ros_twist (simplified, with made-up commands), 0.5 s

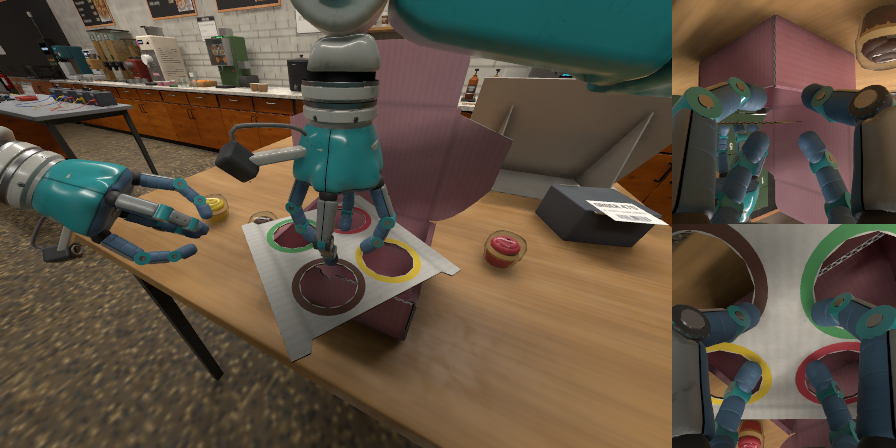R 366 23 986, 0 0 -100, 98 -18 0, 48, tips 0 -29 123, 32 0 123, 0 32 124, -32 0 123. L 376 209 978, 30 -73 -62, 49 67 -55, 35, tips 0 24 123, 24 0 123, 0 -24 123, -24 0 123. Base. Head 5 36. Camera 164 8 1151, 81 7 -58, 9 -100 0

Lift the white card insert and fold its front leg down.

right_twist: {linear: {x: 0.068, y: 0.121, z: -0.013}, angular: {x: 0.01, y: -0.01, z: -0.37}}
right_gripper: {position: 0.033}
right_thumb: {thumb_x: 0.000, thumb_y: 0.000, thumb_z: 0.000}
right_index: {index_x: 0.000, index_y: 0.000, index_z: 0.000}
right_middle: {middle_x: 0.000, middle_y: 0.000, middle_z: 0.000}
right_ring: {ring_x: 0.000, ring_y: 0.000, ring_z: 0.000}
left_twist: {linear: {x: 0.000, y: 0.000, z: 0.000}, angular: {x: 0.00, y: 0.00, z: 0.00}}
left_gripper: {position: 0.035}
left_thumb: {thumb_x: 0.000, thumb_y: 0.000, thumb_z: 0.000}
left_index: {index_x: 0.000, index_y: 0.000, index_z: 0.000}
left_middle: {middle_x: 0.000, middle_y: 0.000, middle_z: 0.000}
left_ring: {ring_x: 0.000, ring_y: 0.000, ring_z: 0.000}
cmd_vel: {linear: {x: 0.000, y: 0.000}, angular: {z: 0.000}}
head: {pan: 0.00, tilt: 0.00}
